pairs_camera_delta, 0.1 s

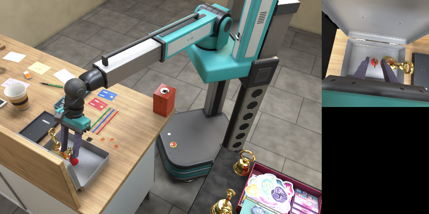R -348 171 1084, -22 87 45, -87 -38 32, 46. Camera 1144, 3 -69 -73

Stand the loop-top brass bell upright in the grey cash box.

position x=+2 y=-4 z=-1 rotation rx=+0.1 ry=+0.0 rz=+0.0
